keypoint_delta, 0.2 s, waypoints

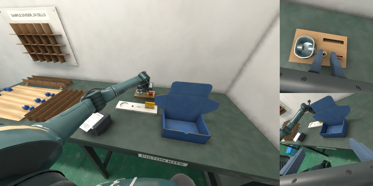R 385 168 28, -42 52 75, 90 37 25, 110. L 52 424 627, 14 82 56, 97 0 -25, 19. Base. Head 22 36. Camera 497, 0 58 81, 100 0 0

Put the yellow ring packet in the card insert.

R500500500 L489494487524502481530502497 B500500500
